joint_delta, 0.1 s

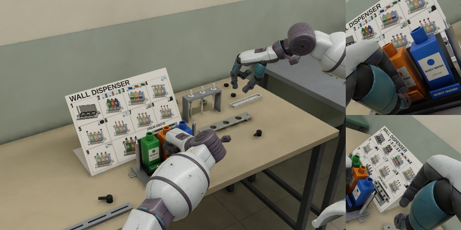R joints 121 42 -67 101 79 -58 14, 821 -33 1083, 19 20 -96, 66 69 28, 5, tips 21 40 153, 24 76 155, 9 54 93. L joints 94 52 -65 117 16 -80 80, 823 232 869, 40 4 -92, -87 -29 -40, 0, tips 21 -49 153, 25 -67 155, 9 -55 79. Torso joints 317. Base. Camera -122 672 1671, 77 -36 -52, -43 -90 -2

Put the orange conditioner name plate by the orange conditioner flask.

R500500500500500500500501t500500500i500500501m500500500 L497499499497496504501500t502488496i502513495m500500500
